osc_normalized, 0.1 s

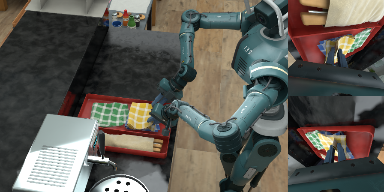R 473 106 59, 60 20 -78, -80 4 -60, 11. L 478 209 57, 56 -33 -76, 80 -4 60, 11. Base. Camera 337 1482 1359, 10 -73 -67, -99 -15 1

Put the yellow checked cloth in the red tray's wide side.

[0.005, -0.003, 0.006, 0.000, 0.000, 0.000, 0.70, 0.002, -0.001, 0.007, 0.000, 0.000, 0.000, 0.71, 0.000, 0.000, 0.000]
